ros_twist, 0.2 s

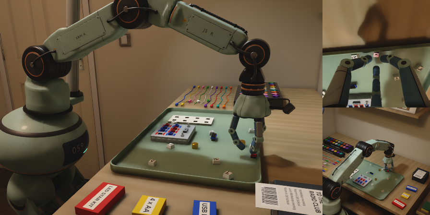R 641 -30 37, 0 0 -100, -57 -82 0, 23, tips 0 -20 147, 17 10 146, -17 10 146. Base. Camera 644 -768 352, -32 91 -27, 95 32 -4

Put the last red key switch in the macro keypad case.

twist: {linear: {x: -0.001, y: 0.000, z: -0.042}, angular: {x: 0.00, y: 0.00, z: -0.04}}
gripper: {position: 0.026}
thumb: {thumb_x: 0.000, thumb_y: 0.000, thumb_z: 0.000}
index: {index_x: 0.000, index_y: 0.000, index_z: 0.000}
middle: {middle_x: 0.000, middle_y: 0.000, middle_z: 0.000}
cmd_vel: {linear: {x: 0.000, y: 0.000}, angular: {z: 0.00}}
